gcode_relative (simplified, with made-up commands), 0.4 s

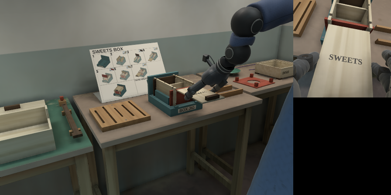R 709 -228 132, 69 0 -72, 8 -99 8, 115, tips 0 -57 179, 15 91 178, -15 70 179. Base. Camera -26 364 467, 84 -40 -35, -44 -89 -4

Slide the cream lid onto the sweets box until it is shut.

G91 G1 X7.6 Y-0.2 Z-0.9 A0.0 B0.0 C0.0 S100.2
